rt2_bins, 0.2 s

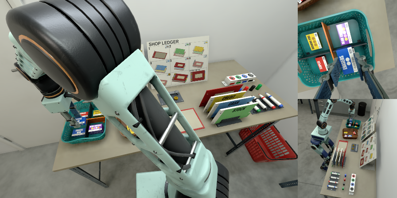R 336 429 115, 0 0 -100, -99 -10 0, 35. Base. Camera -2 129 615, 66 -6 -75, -9 -100 0

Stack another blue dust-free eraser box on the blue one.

0 124 143 118 127 128 125 195 128 128 128
